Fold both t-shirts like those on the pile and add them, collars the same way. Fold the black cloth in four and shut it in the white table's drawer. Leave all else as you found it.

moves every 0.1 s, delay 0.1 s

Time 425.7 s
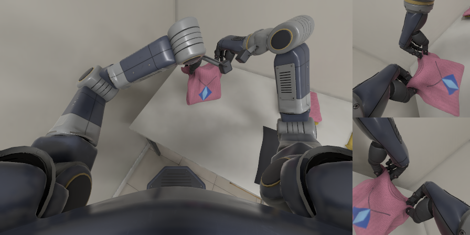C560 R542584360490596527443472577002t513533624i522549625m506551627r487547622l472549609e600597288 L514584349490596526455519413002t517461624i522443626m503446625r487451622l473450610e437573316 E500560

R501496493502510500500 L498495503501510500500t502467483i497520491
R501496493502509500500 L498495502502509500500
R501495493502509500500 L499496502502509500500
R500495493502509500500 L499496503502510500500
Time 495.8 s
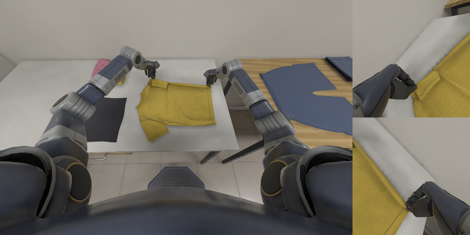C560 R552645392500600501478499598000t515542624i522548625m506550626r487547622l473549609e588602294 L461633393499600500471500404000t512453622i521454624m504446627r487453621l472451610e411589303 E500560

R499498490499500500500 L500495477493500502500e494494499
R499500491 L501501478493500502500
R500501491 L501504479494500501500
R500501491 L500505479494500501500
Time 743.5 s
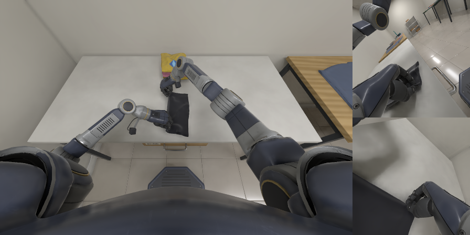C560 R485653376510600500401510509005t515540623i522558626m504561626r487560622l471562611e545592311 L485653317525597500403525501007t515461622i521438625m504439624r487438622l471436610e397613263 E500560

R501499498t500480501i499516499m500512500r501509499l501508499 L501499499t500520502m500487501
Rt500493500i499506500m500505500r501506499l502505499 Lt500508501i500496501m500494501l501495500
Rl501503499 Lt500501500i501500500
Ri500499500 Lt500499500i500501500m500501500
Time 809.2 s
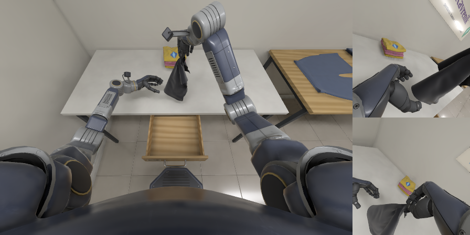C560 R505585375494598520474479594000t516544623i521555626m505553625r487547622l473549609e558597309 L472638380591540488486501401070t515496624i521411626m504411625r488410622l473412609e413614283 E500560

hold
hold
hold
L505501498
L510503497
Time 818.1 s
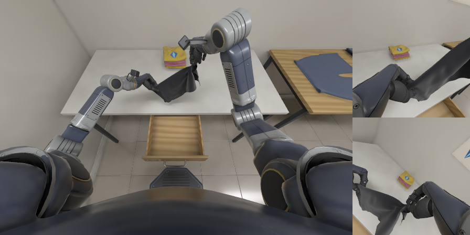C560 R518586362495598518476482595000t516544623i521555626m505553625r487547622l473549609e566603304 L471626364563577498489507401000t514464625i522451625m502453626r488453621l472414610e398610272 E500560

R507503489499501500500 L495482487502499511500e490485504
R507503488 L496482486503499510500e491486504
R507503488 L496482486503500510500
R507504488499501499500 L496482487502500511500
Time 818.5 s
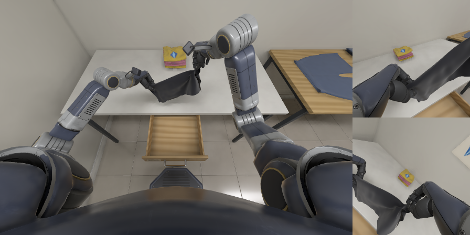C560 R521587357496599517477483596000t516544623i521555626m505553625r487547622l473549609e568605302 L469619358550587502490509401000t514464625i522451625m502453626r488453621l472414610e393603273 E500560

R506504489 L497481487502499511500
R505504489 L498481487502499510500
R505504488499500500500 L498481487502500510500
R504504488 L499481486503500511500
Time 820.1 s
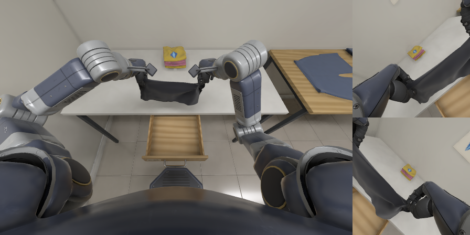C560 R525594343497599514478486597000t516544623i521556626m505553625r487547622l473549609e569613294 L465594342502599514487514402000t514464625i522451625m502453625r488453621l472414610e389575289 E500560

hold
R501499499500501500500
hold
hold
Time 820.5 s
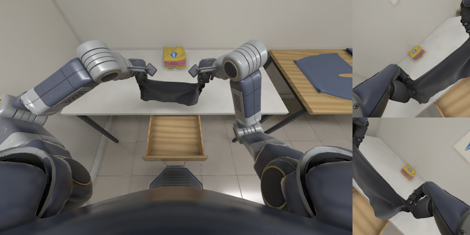C560 R525594343497599514479486597000t516544623i521556626m505553625r487547622l473549609e569613295 L465594342502599514487514402000t514464625i522451625m502453625r488453621l472414610e389575289 E500560

hold
hold
hold
hold
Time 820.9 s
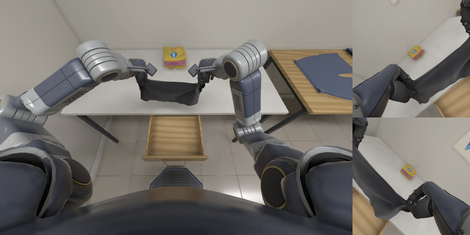C560 R525594343498599514479486597000t516544623i521556626m505553625r487547622l473549609e569613295 L465594342502599514487514402000t514464625i522451625m502453625r488453621l472414610e389575289 E500560

hold
hold
hold
hold
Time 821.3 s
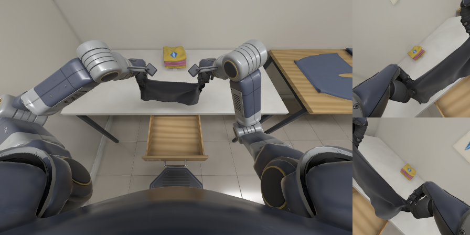C560 R525594343498599514479486597000t516544623i521556626m505553625r487547622l473549609e569613295 L465594342502599514487514402000t514464625i522451625m502453625r488453621l472414610e389575289 E500560

hold
R500501498 L500501499
R500505498e502506499 L500505499e500504500
R501511499e502512500 L500511499e500510500
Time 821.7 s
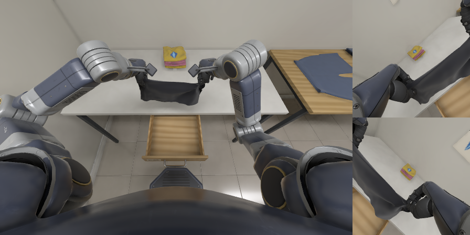C560 R525594343498599514479486597000t516544623i521556626m505553625r487547622l473549609e569613294 L465595342502599514487514402000t514464625i522451625m502453625r488453621l472414610e389575289 E500560

R501517499e501518500 L501517499e500517500
R501522499e501523497 L501522499e500522499
R500524499e501524495 L500524499e500523499
R500520499e500521498 L500520498e500520499
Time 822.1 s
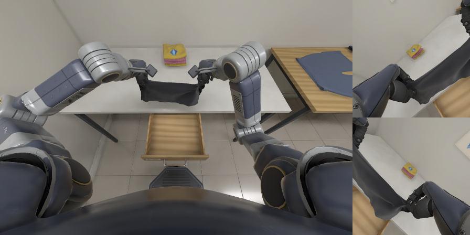C560 R525595343498599514479486597000t516544623i521556626m505553625r487547622l473549609e570614294 L465596342502599514487514402000t514464625i522451625m502453625r488453621l472414610e389576288 E500560

R501518499e500519500 L500517498e500519500
R501518499e501520500 L500518499e500519500
R501518499e501519501 L500518499e500519501
R501518499e500519501 L500518499e500520501
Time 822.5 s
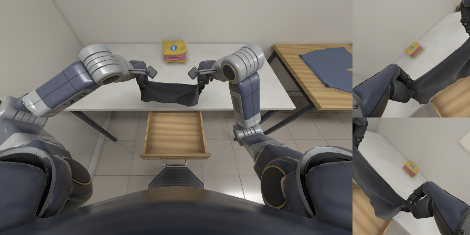C560 R525596343498599514479486597000t516544623i521556626m505553625r487547622l473549609e570614293 L465596342502599514487514402000t514464625i522451625m502453625r488453621l472414610e389576288 E500560

R500519499e500520500 L500518499e501520501
R500519498e500520500 L500518499e500520500
R501519498e501521499 L501519499e500520500
R501518499e501519500 L501519499e500519500
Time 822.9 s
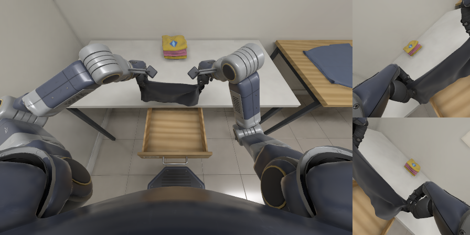C560 R525596343498599514479486597000t516544623i521556626m505553625r487547622l473549609e570614293 L464596342502599514487514402000t514464625i522451625m502453625r488453621l472414610e389576288 E500560

R500517499e500518501 L500518499e500519500
R500518499e500519500 L500517499e500519500
R501517499e500519501 L500516498e500518501
R501513499e500515505 L500513498e500515502
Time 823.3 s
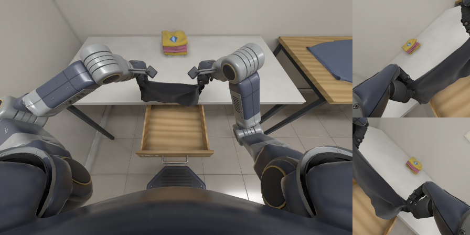C560 R525596343498599514479486597000t516544623i521556626m505553625r487547622l473549609e570614293 L465596342502599514487514402000t514464625i522451625m502453625r488453621l472414610e389576288 E500560

R500506499e500508505 L500506499e501509502
hold
hold
hold
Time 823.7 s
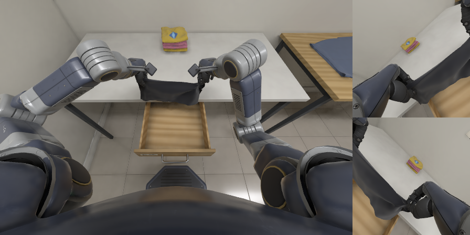C560 R525594343498599514479486597000t516544623i521556626m505553625r487547622l473549609e570613295 L464594342502599514487514402000t514464625i522451625m502453625r488453621l472414610e389575289 E500560

R501500499
hold
hold
hold
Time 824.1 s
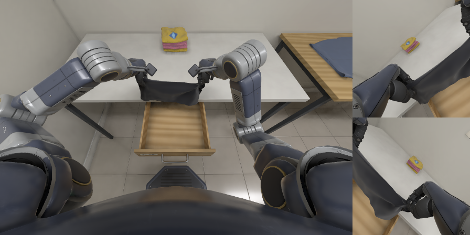C560 R525594343498599514479486597000t516544623i521556626m505553625r487547622l473549609e570613295 L464594342502599514487514402000t514464625i522451625m502453625r488453621l472414610e389575289 E500560

hold
hold
B503500500
B513500500
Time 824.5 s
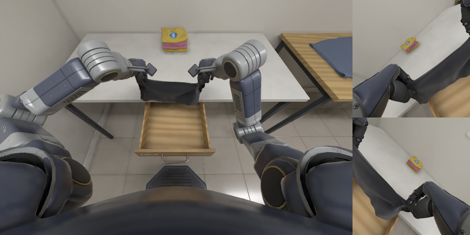C560 R525594343498599514479486597000t516544623i521556626m505553625r487547622l473549609e570613295 L464594342502599514487514402000t514464625i522451625m502453625r488453621l472414610e389575289 E500560

B526500500
B536500500
B539500500
B535500500
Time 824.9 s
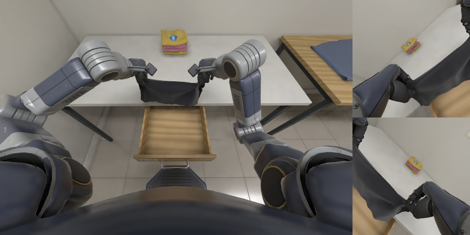C560 R525594343498599514479486597000t516544623i521556626m505553625r487547622l473549609e570613296 L464594343502599514487515402000t514464625i522451625m502453625r488453621l472414610e389575290 E500560

B525500500
hold
hold
hold
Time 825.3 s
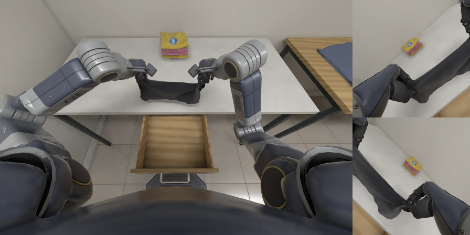C560 R525595341498599513479487597000t516544623i521556626m505553625r487547622l473549609e570613293 L465595341502599514487514402000t514464625i522451625m502453625r488453621l472414610e389575286 E500560

hold
hold
hold
hold
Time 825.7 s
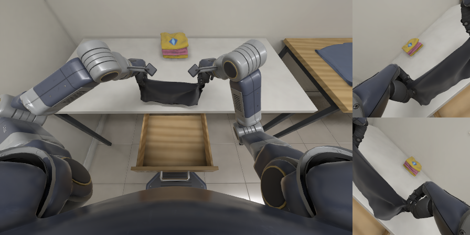C560 R525594343498599514479486597000t516544623i521556626m505553625r487547622l473549609e570613295 L464594342502599514487514402000t514464625i522451625m502453625r488453621l472414610e389575289 E500560

hold
hold
hold
hold
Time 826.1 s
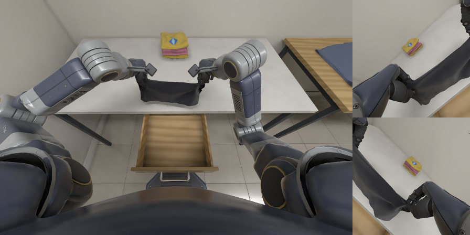C560 R525594343498599514479486597000t516544623i521556626m505553625r487547622l473549609e570613295 L464594342502599514487514402000t514464625i522451625m502453625r488453621l472414610e389575289 E500560

hold
hold
hold
hold
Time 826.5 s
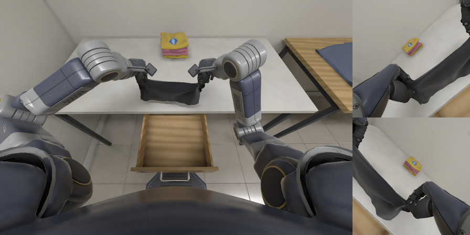C560 R525594343498599513479486597000t516544623i521556626m505553625r487547622l473549609e570613295 L464594342502599514487514402000t514464625i522451625m502453625r488453621l472414610e389575289 E500560

hold
hold
hold
R501504500 L500507499499500500500
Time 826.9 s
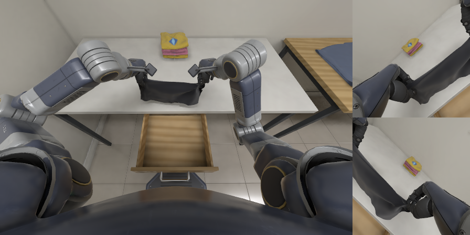C560 R525594343498599514479486597000t516544623i521556626m505553625r487547622l473549609e570613295 L464594342502599514487514402000t514464625i522451625m502453625r488453621l472414610e389575289 E500560

R501509500 L500514500
R501511500 L499517501499499500500
R501511501 L499517500498499501500
R502511501500499501500 L500516500498499501500
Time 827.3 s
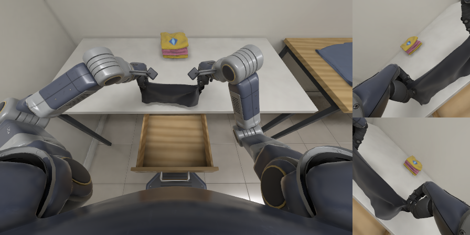C560 R525598343498599513479486597000t516544623i521556626m505553625r487547622l473549609e570615292 L464600342502599512488513402000t514464625i522451625m502453625r488453621l472414610e389578288 E500560

R502511501 L500516501
R501511506499500500500 L500513505499499500500e501504499
R501510511498500499500 L499511509497499500500
R501510512497500499500 L500510511497499501500
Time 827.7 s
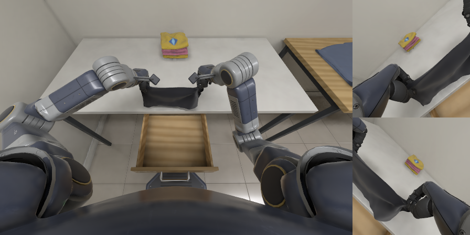C560 R526603346497599512478488597000t516544623i521556626m505553625r487547622l473549609e570619288 L464607344501600509489509401000t514464625i522451625m502453625r488453621l472414610e390581288 E500560

R501510512497500499500 L500509511497499501500
R501510512498500499500 L500509511497499500500
R500510512498500500500 L500509510497500500500
R500511512497500500500 L500510511497500500500
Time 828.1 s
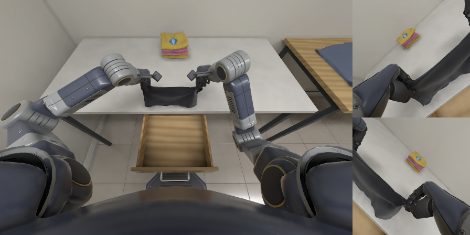C560 R526608350498600508478492597000t516544623i521556626m505553625r487547622l473549609e570618288 L464611349500600504491504401000t514464625i522451625m502453625r488453621l472414610e391582289 E500560

R500511513497500499500 L500510512496499500500
R501512513496501499500 L500511511496500501500
R501512513496501499500 L500510511496500501500
R500511513497500499500 L500510512496500500500e506498507
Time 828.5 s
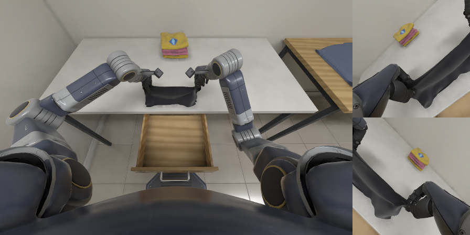C560 R526613356499600502478497598000t516544623i521556626m505553625r487547622l473549609e569618289 L464616354500600499491498400000t514464625i522451625m502453625r488453621l472414610e394583291 E500560

R500511513497500499500 L500510512496500500500
R501511513497500499500 L500511511496499501500
R501512512497500499500 L500511512496499500500
R500512513497500499500 L500510512496500500500
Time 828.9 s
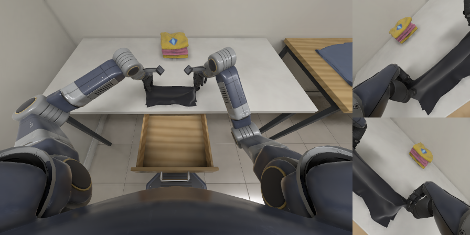C560 R526618362501600497478503598000t516544623i521556626m505553625r487547622l473549609e568616292 L464621359499600492491492401000t514464625i522451625m502453626r488453621l472414610e397582295 E500560

R500511513496500499500 L500510512496500500500
R501511513496500500500 L500510512496500501500
R501511512497500500500 L500510511496500501500
R500511512497500499500 L500510511496499500500
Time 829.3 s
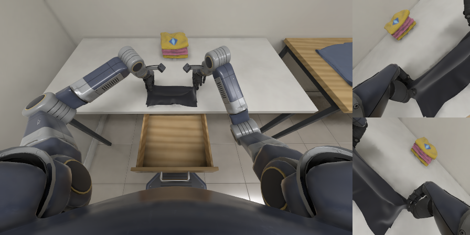C560 R526624368502600491478510597000t516544622i521556626m505553625r487547622l473549609e567614294 L464626365499599485492485402000t514464625i522451625m502453626r488453621l472414610e401583298 E500560

R500511513497500499500 L500510511496499500500
R501510512497500499500 L500508511496500500500
R501508511497500499500 L500506510496500500500
R500507510497500499500 L500505509496499501500
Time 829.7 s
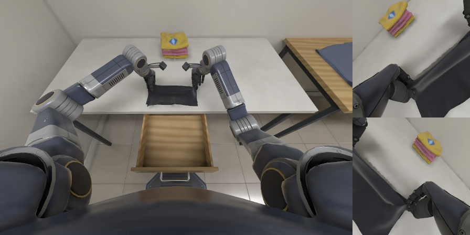C560 R525629373503599485478515596000t516544622i521556626m505553625r487547622l473549609e566611297 L464631370498598478492478403000t514464625i522451625m502453626r488453621l472414610e405583301 E500560

R500506511497501499500 L499504509496499501500
R501507511497501499500 L499504509496500500500e511494509
R501507511498500499500 L500505509496500500500
R500507511498500499500 L500505509496499501500
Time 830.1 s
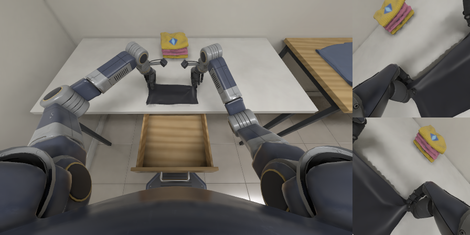C560 R525633378504598480479521596000t516545622i521556626m505553625r487547622l473549609e564608301 L464633374498596471493471404000t514464625i522451625m502453626r488453621l472414610e410582305 E500560

R500506510497500500500 L500504508496499501500
R501504505498500500500 L500502505
hold
L499499498500500500500
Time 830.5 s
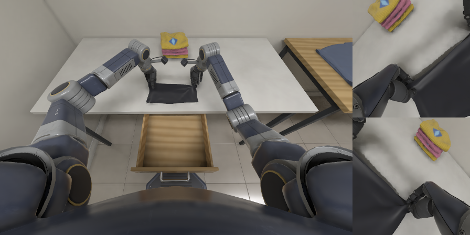C560 R525635382505597476479525595000t516545622i521556626m505553625r487547622l473549609e562604303 L464635377497594466494466406000t514464625i522451625m502453626r488453621l472414610e415581307 E500560

hold
hold
hold
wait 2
Rt503525486i498480491m500492496r500502500l499502500 L500499500t505467484i497518491m503508495r499498501
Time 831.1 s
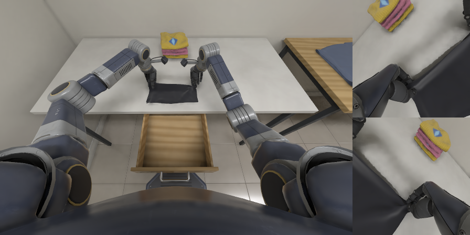C560 R525635382505597476479524595000t516545622i521556626m505553625r487547622l473549609e562604304 L464635377497594466494466406000t514464625i522451625m502453626r488453621l472414610e415581307 E500560

R500499500t501506496i499496497m499506499r499509501l497509502 Lt502486494i499501499m501495500r498488502l500499500
Rt499477503i499513500m500522501r498526502l497528502 L500499501t501514500i500477502m500471502r499472502l500498500
Rt499463503i499526500m500526501r500535501l501529501 Lt500529500i500464500m499465500r500464501
R500498499t500463502i499525500r501524499l503525498 L500499500t500534501i499471499m500473499r500474499
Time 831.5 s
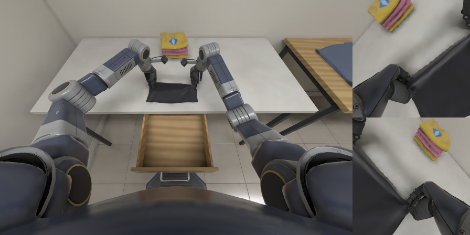C560 R525635383505597476479524595014t515535624i521562626m504567626r486565624l469568612e562604304 L463635378497594466495466406014t516466624i522439627m503435627r486434624l472412610e415580308 E500560

R500498500t500480499i500518498m500514499l502513498 L500498500t500520500i499483498m501487498r501488498
R500498500t500494499i500507499r501506498l501508498 L500499500t500506500i499493499m500495499r501496498l500499499
L501499501
Li500498500m500499500l500499500
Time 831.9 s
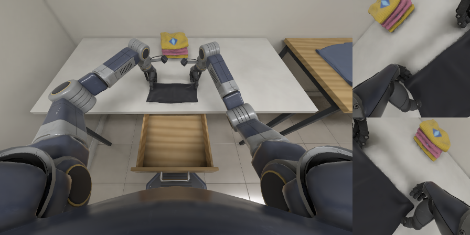C560 R525635383505597476479524595063t515507624i521585625m504585625r488585621l473587609e562604304 L464635379497594466494466406062t515493625i521415625m504415625r487414621l472412609e416580308 E500560

R500499500r500501500 L500499500
R500498500 L500499500
R500497500 L500498501
R500492500502498500500 L500492502502501499500
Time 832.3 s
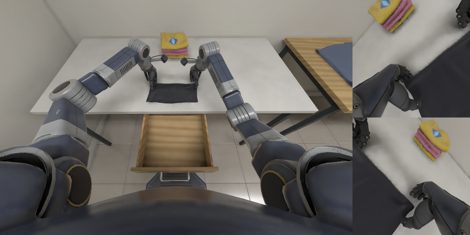C560 R525635383505597476479524595063t515508624i521585625m504586625r488586621l473588609e561604304 L463634379497594466494466406063t515492625i521414625m504414625r488414621l472411609e416580308 E500560

R500486500503497501500 L501486502503503499500
R501483500503497501500e505494503 L500483502504503500500
R501483501503497501500 L500482503504503500500i500501500
R500484501503497500500 L500483503504503499500
